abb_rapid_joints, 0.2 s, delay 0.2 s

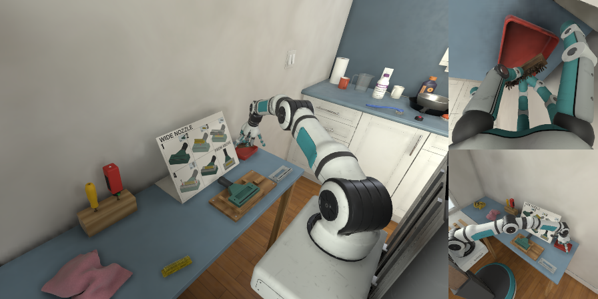R joints 40 74 40 4 49 -12, 681 -510 72, 24 -14 -96, 83 -48 28, 10, tips 0 -13 146, 90 -30 145, 7 10 146, -8 10 146, -98 -32 141. Torso joints 685. Base. Camera 49 496 753, 52 -67 -53, -75 -65 8
MoveAbsJ [40.4,74.4,40.4,3.9,49.4,-12.4], vmax, fine, tool0;
g_MoveTo 9.8;
Set_thumb [0.0,-13.0,146.4];
Set_index [89.8,-29.7,144.6];
Set_middle [7.3,10.5,145.8];
Set_ring [-7.8,10.5,145.8];
Set_little [-97.8,-31.9,141.4];
Set_torso [685.1];
Set_base [0.0,0.0,0.0];

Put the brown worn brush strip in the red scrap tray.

MoveAbsJ [39.9,77.4,38.2,2.1,48.5,-6.6], vmax, fine, tool0;
g_MoveTo 0.0;
Set_thumb [0.0,-4.0,141.4];
Set_index [90.1,-29.3,145.0];
Set_middle [6.2,5.3,142.6];
Set_ring [-7.1,5.2,142.8];
Set_little [-98.8,-31.9,140.4];
Set_base [0.1,0.1,0.0];
